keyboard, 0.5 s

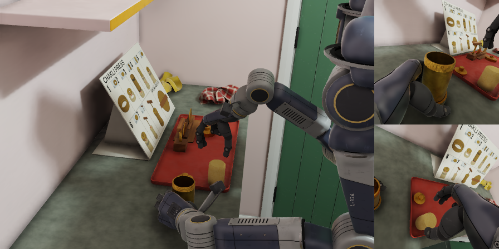R 90 578 1052, 0 100 0, -77 0 64, 64, tips 15 7 124, 24 86 126, 6 86 125, -10 41 66, -22 39 59. L 14 685 928, 26 61 75, 84 23 -49, 78, tips 15 0 124, 21 -94 125, 4 -92 125, -12 -93 122, -28 -94 108. Base. Camera 1511, 1 44 90, 100 -3 0

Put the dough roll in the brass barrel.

R> d12 f21 w18 q16 L> w1 x1 thumb 0 -1 0 little -1 -1 0
